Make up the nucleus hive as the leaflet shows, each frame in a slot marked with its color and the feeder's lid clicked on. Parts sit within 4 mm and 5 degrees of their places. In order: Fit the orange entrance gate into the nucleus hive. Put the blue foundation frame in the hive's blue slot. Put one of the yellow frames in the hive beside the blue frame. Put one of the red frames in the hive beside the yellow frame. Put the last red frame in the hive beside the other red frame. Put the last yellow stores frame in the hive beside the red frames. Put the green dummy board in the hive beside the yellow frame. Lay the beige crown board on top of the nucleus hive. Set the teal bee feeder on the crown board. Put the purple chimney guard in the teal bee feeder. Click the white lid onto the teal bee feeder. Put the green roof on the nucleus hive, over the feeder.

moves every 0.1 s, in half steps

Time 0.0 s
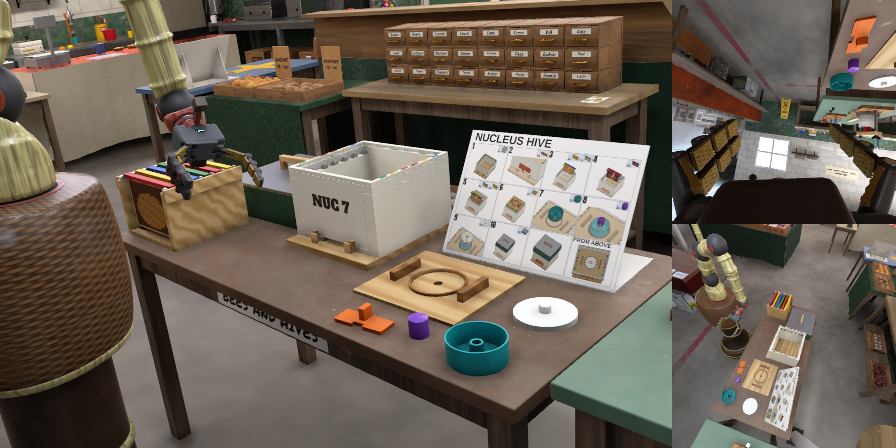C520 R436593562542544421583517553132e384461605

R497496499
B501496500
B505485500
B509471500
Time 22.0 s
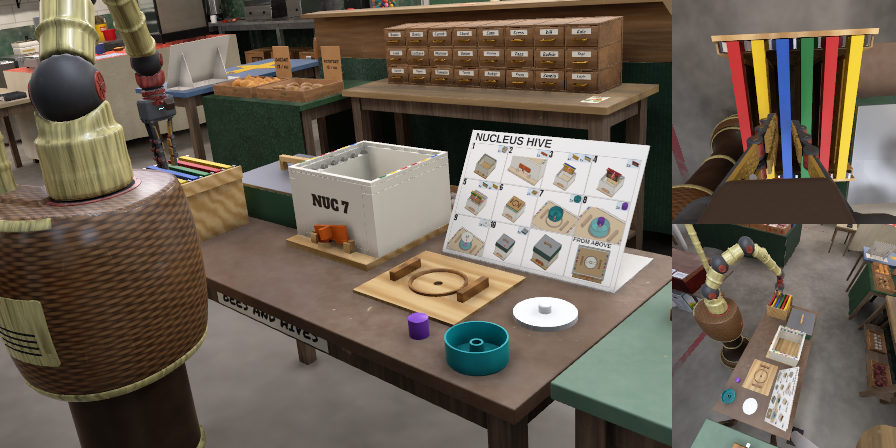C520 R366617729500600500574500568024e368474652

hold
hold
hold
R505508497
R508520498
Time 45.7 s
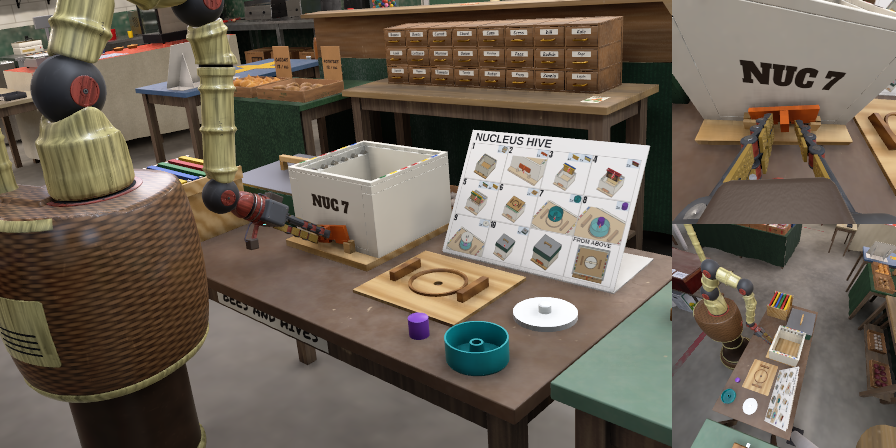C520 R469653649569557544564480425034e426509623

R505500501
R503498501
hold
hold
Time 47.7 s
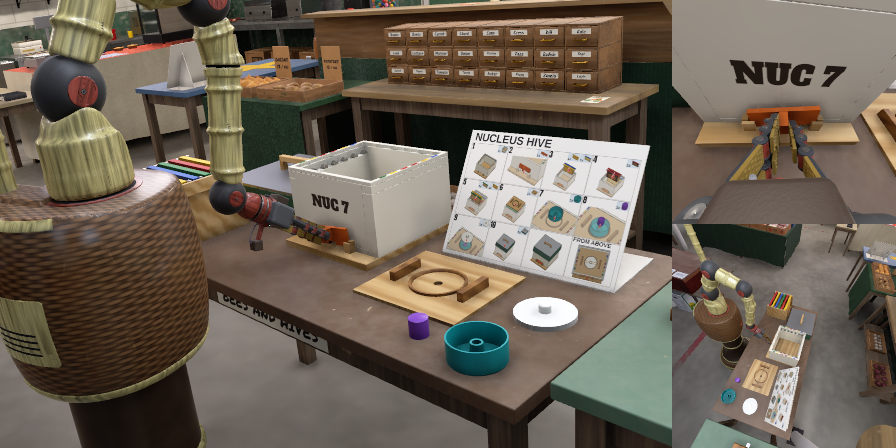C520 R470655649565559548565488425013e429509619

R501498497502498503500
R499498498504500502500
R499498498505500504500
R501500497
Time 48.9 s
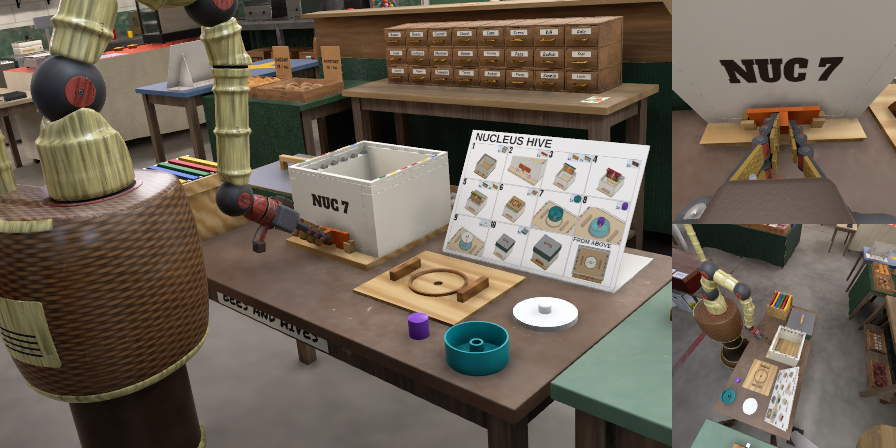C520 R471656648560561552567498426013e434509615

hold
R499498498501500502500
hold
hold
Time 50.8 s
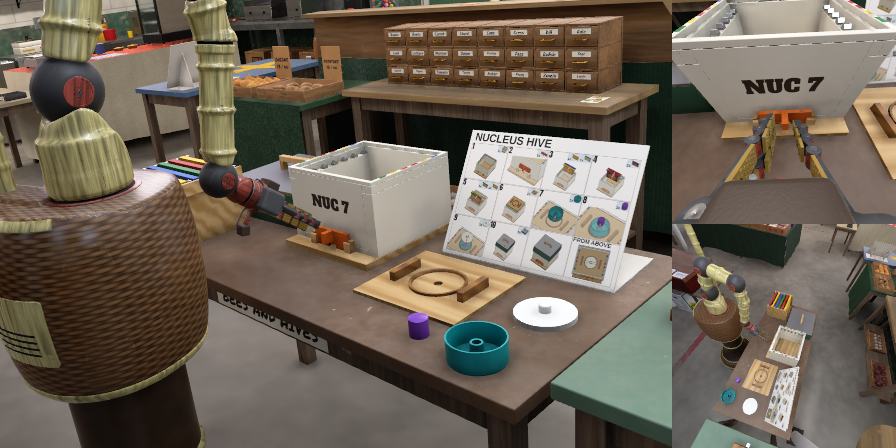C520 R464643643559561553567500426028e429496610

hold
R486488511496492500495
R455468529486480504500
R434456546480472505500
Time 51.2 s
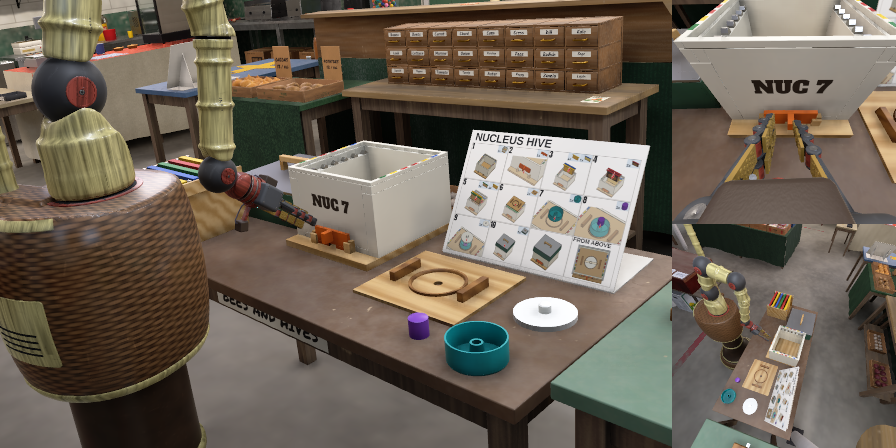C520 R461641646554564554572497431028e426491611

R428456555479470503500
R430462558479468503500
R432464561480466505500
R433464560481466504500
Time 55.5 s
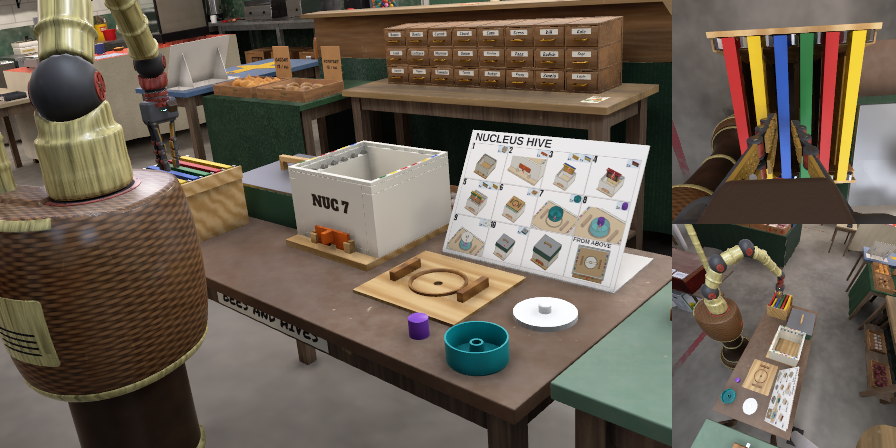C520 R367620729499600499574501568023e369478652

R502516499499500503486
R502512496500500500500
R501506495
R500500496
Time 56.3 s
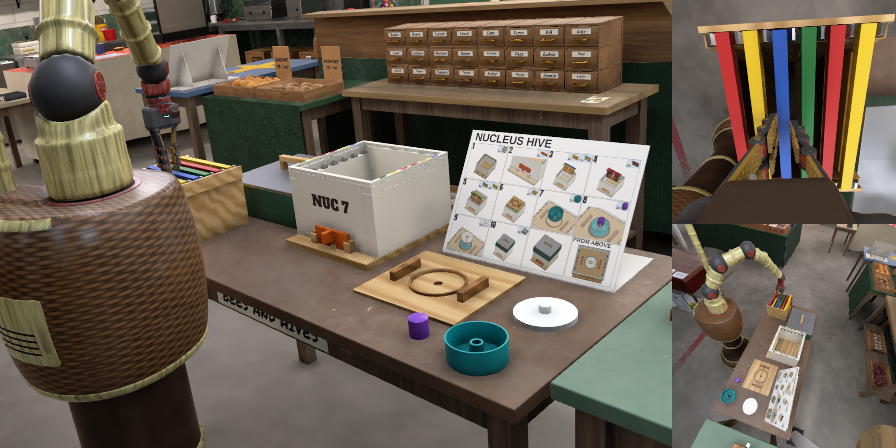C520 R367623729499600498574502568019e370480653

R501434497
R500418496
R501398497
R501388497
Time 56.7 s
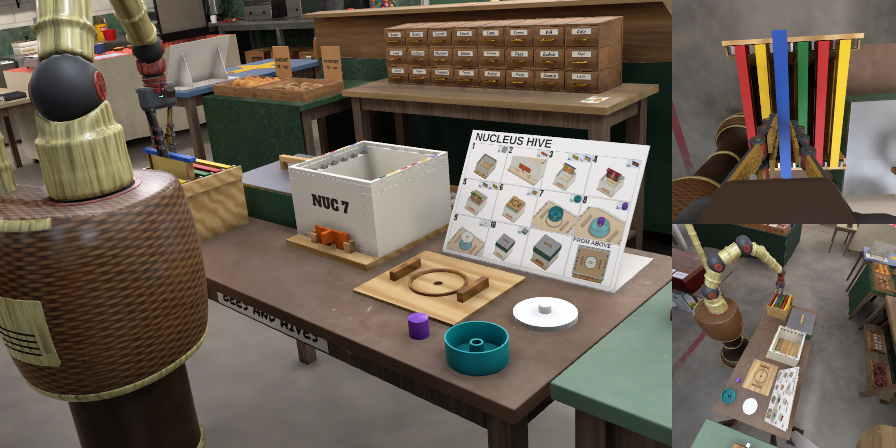C520 R367606729499600499574502568018e370470646

R501384497
R502384496
R516388495
R534398491
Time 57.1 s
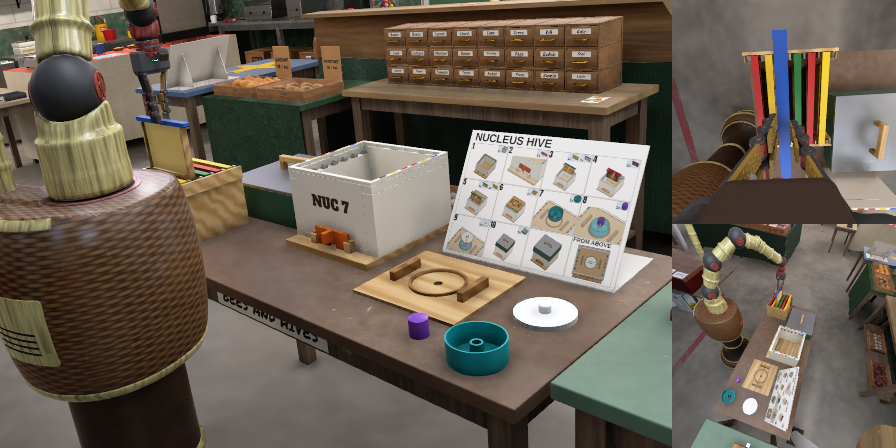C520 R368583729499600499574502568018e371459637

R567426484
R595456476
R609480472
R610492474
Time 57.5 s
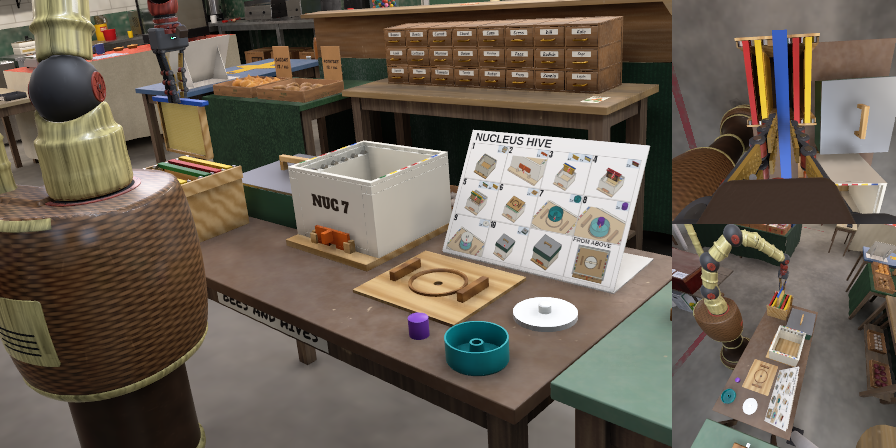C520 R386572725498600499574502568018e378454631

R609498475
R607498473
R609496472
R609496472
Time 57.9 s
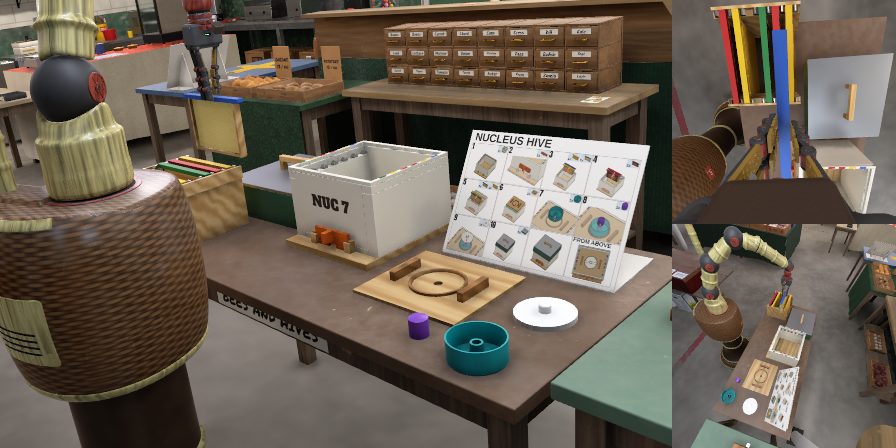C520 R410572720498600498574503568018e388454629

R610498474
R610498474
R610498474
R609496472
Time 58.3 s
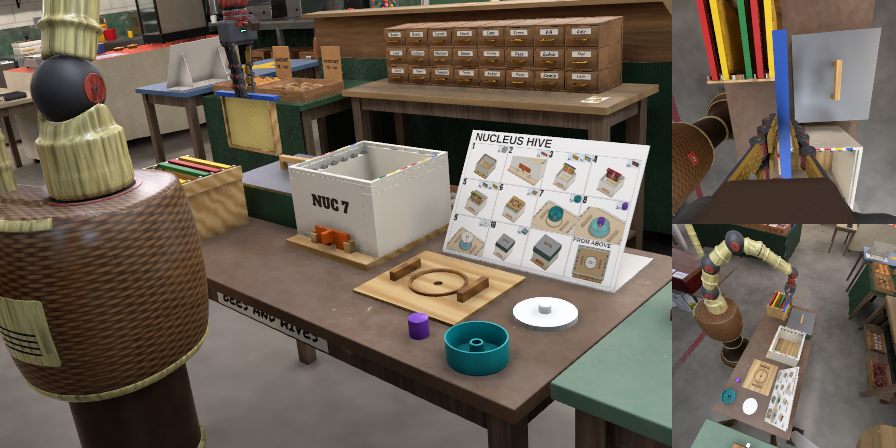C520 R434573715498600498574503568018e398455628

R609498472
R610498474
R610498474
R609496472
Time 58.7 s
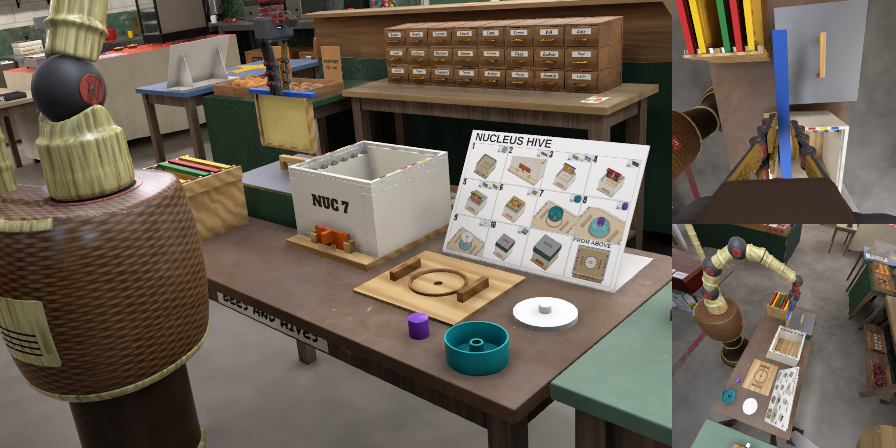C520 R455573710498600498574503568018e409459628

R609496472
R609498472
R609498472
R610498474
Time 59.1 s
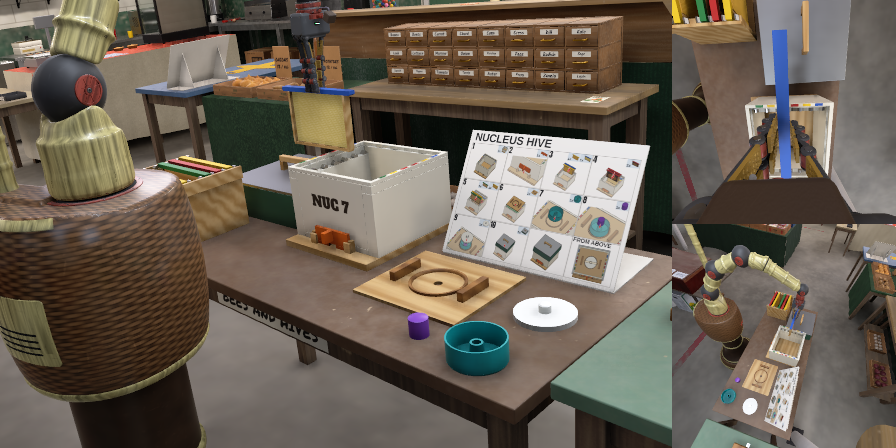C520 R482573704498600498574503568018e421465628

R610498474
R609498475
R600496476
R587498478
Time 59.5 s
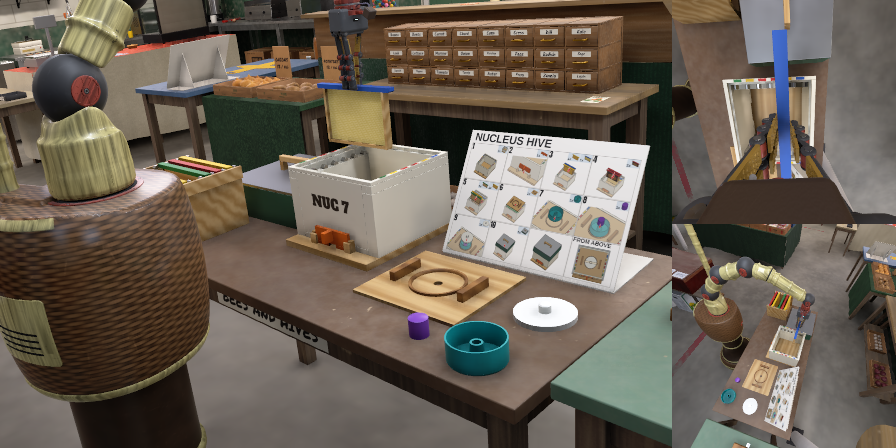C520 R505573699498600498574503568018e434474628

R570496481
R552496486
R536496490
R525496492
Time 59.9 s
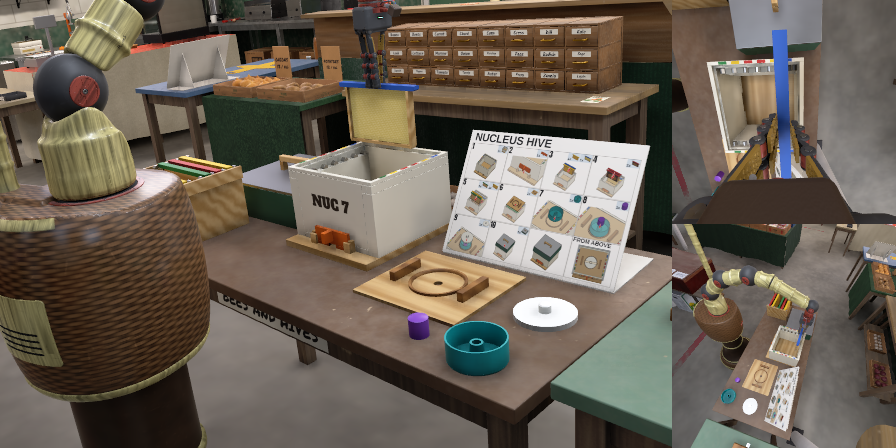C520 R517574696498600498574503568018e441480628

R516496495
R510496497
hold
hold
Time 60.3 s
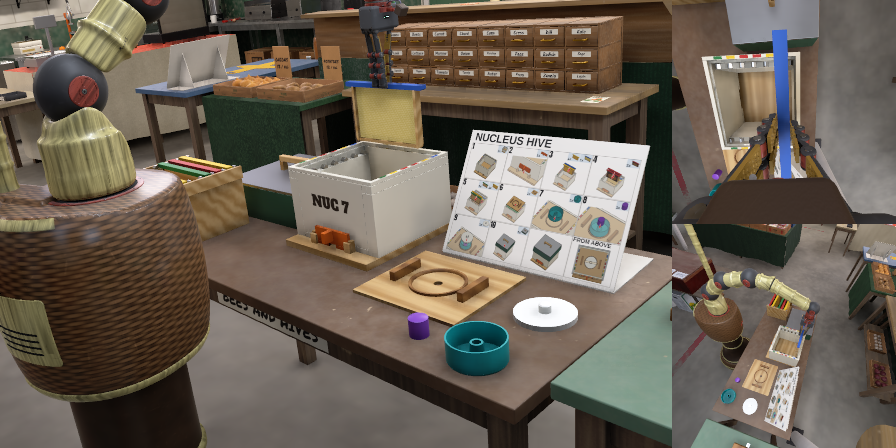C520 R521574695498600498574502567018e443483628

hold
hold
hold
R497496499
hold
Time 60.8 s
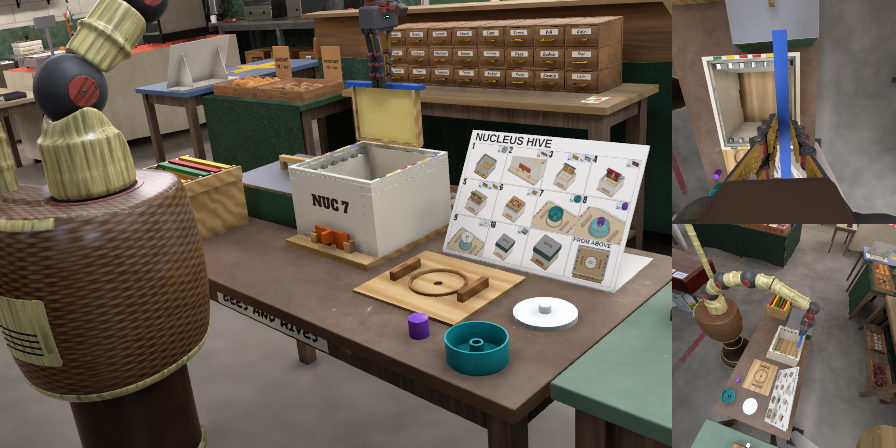C520 R521574696499600498574502568018e443483628

hold
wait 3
R493496500
hold
R493494500
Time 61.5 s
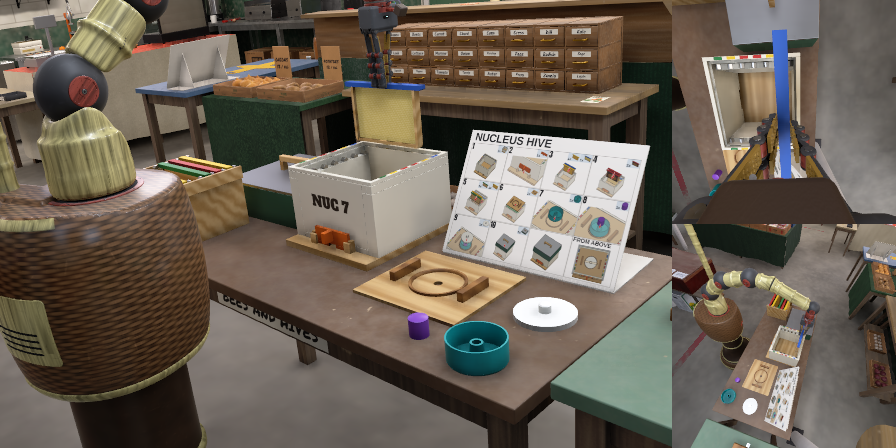C520 R521574696499600498574502568018e443482628

hold
hold
R500512493502500496500
R504532491
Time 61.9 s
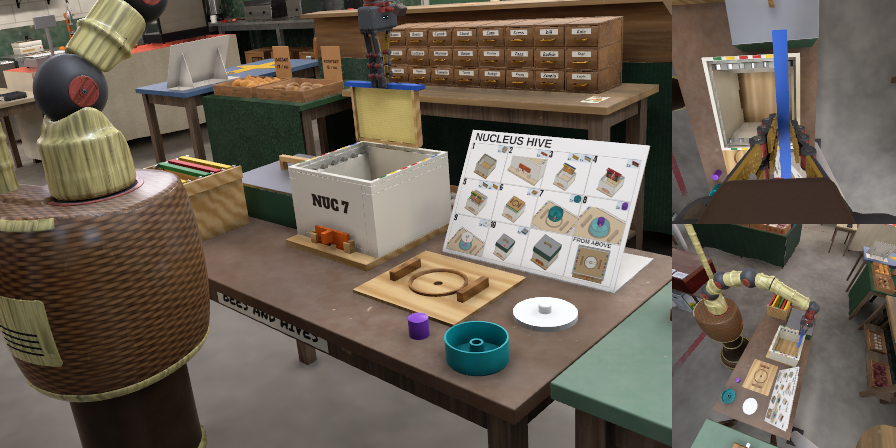C520 R521575696500600499574501568018e443482628

R502558492503500498500
R501578497
R499592498
R497598499
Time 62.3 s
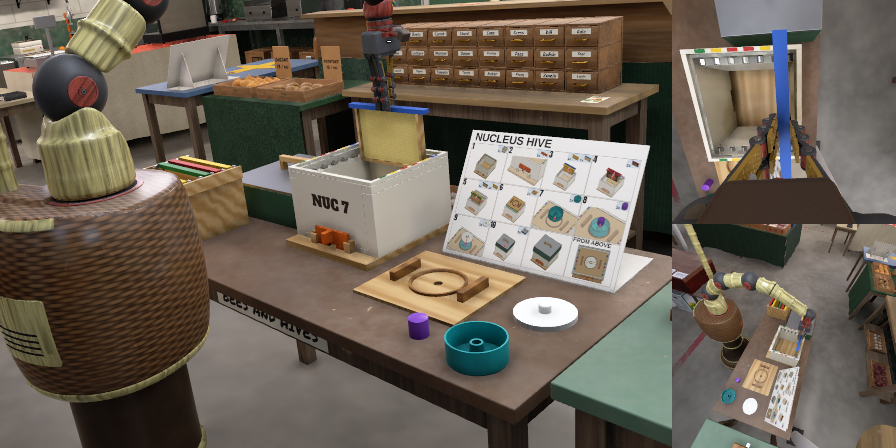C520 R522591695500600500574500568018e445487629

R497592499
R496584498
R496568498
R496554498
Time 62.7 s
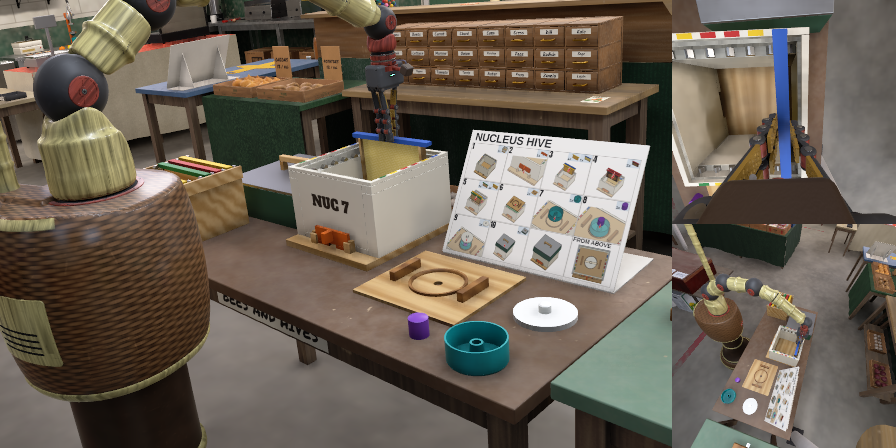C520 R522610695500600500574500568018e448496631

R497540499
R497532499
R497524499
R496520498
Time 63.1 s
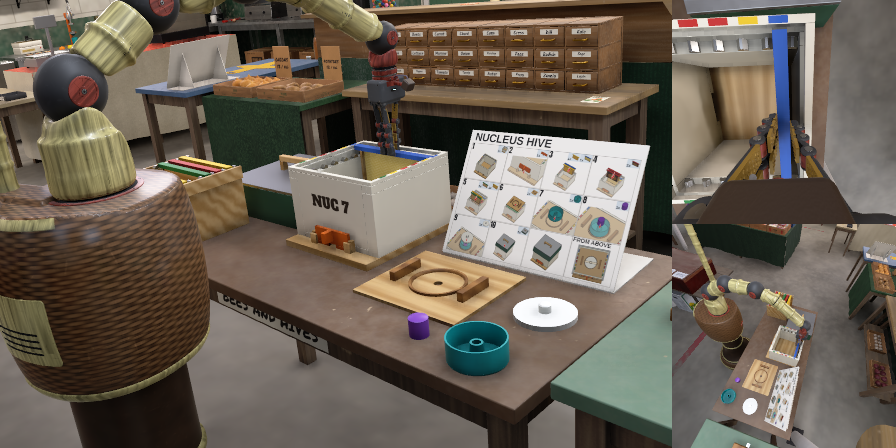C520 R522618695500600501574500568018e450501632

R496516498
R496508500
hold
R497498499500500500500
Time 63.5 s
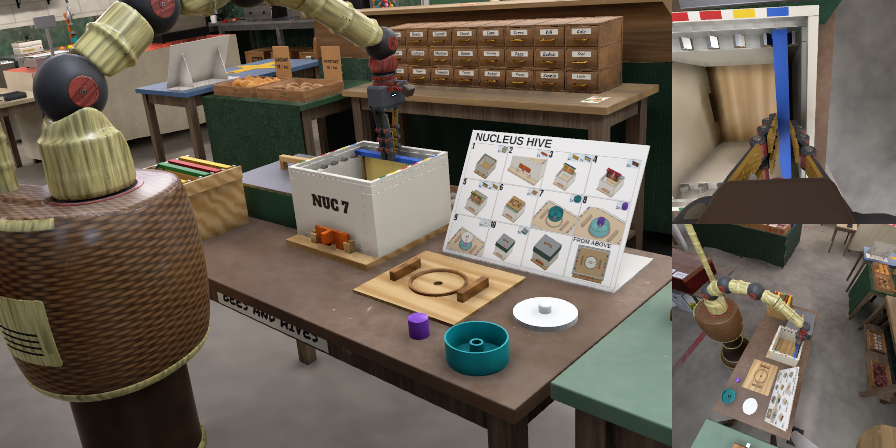C520 R522621694501600500574500567018e450503633

hold
hold
R497496499502500499510
R497496499502500499505
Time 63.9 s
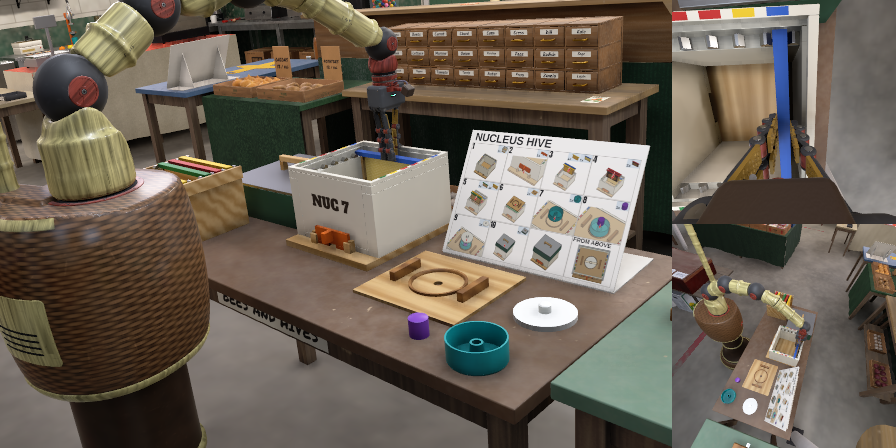C520 R522622694501600499574500567018e450503633

hold
hold
hold
hold
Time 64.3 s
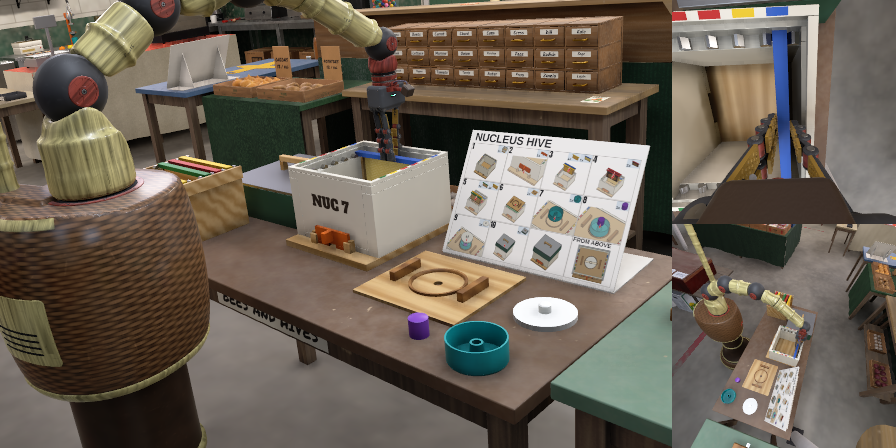C520 R522622695501600500574499567023e450503633

R496494498
R496478498501500502500
R494456501
R478432506
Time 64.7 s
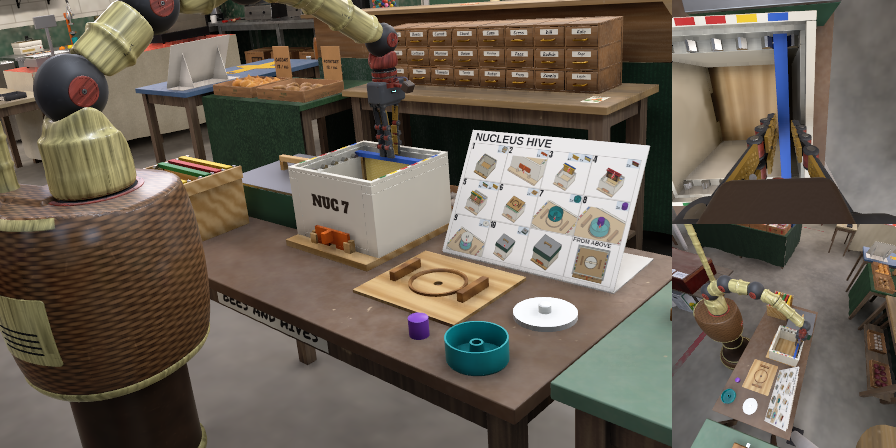C520 R522618695500600500574500567023e449500632

R454424513
R425438526
R405464536
R396484541
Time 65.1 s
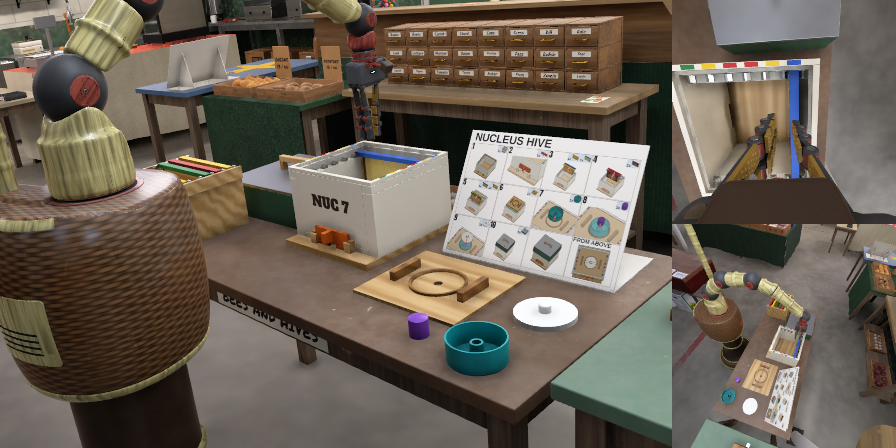C520 R508606700501600500574499567023e440488633

R394488542
R393492540
R394492537
R396494536
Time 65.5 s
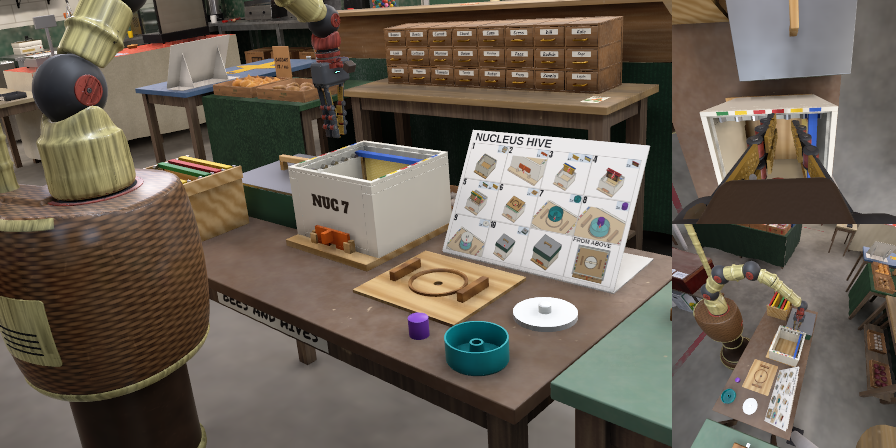C520 R485604709501600500574499567023e428481637

R394496537
R395500539
R396500541
R397502538
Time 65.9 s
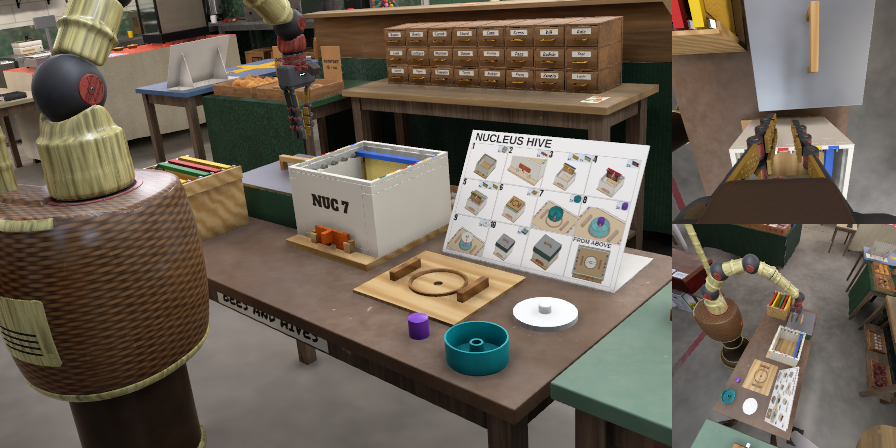C520 R463605718501600500574499567023e416477641

R397504538
R399506537
R400506539
R399510537
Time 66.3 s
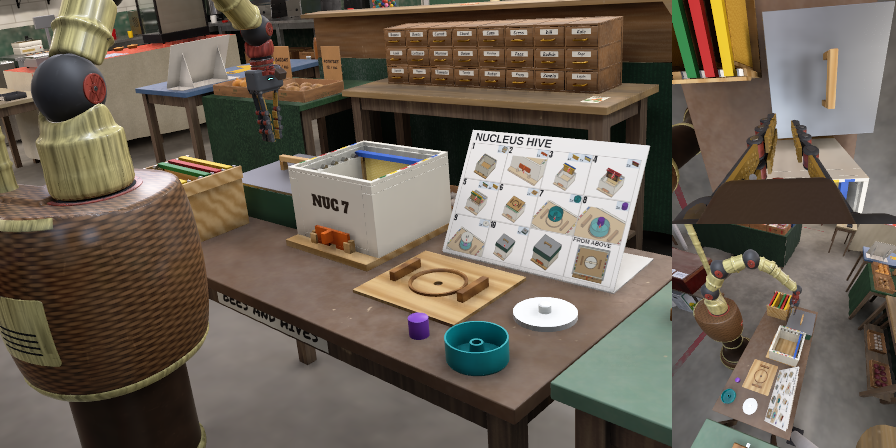C520 R440607727501600500574499567023e405477646

R397512538
R399512537
R399514537
R399518537
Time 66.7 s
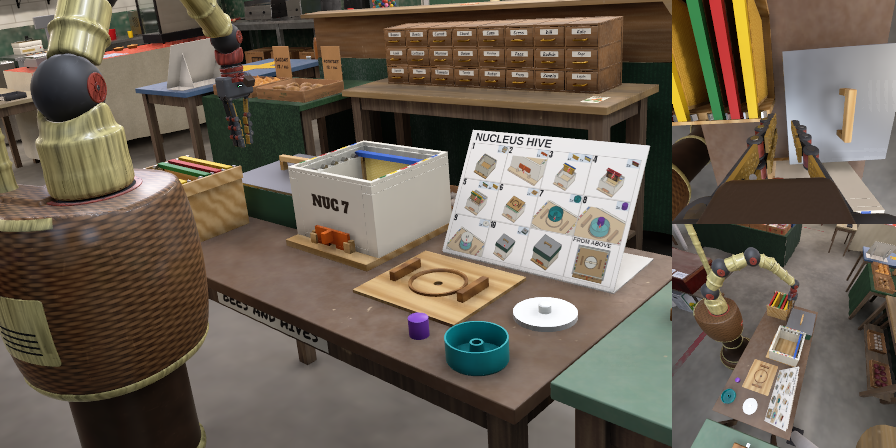C520 R418610736501600500574500567023e395480651

R400518536
R408516533
R420514529
R434510523
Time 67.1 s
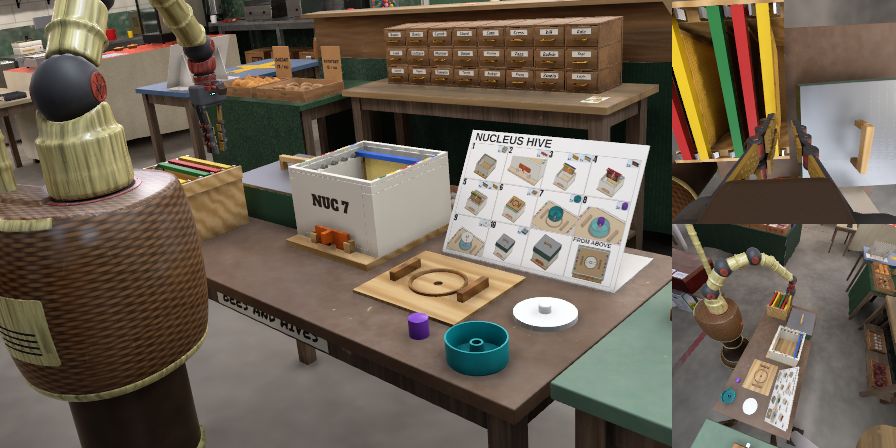C520 R398615744501600500574500567023e385484657

R450506518
R465504511
R475504505
R481500504
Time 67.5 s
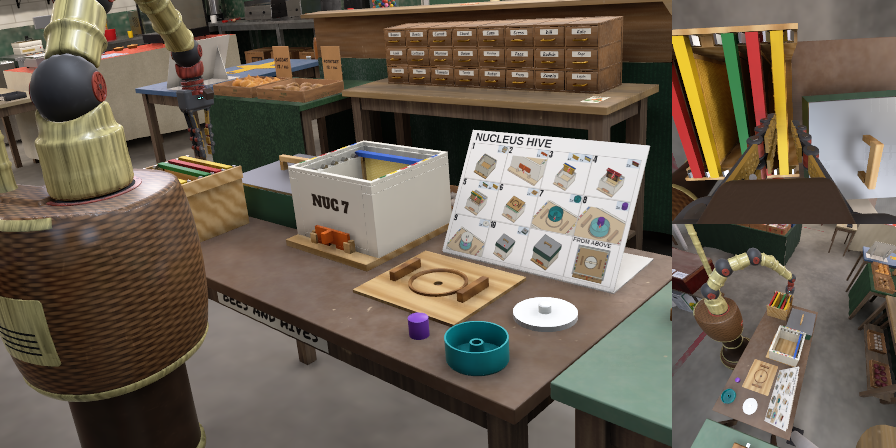C520 R389617747501600500574500567023e380487659

R488498503
hold
hold
R501496497
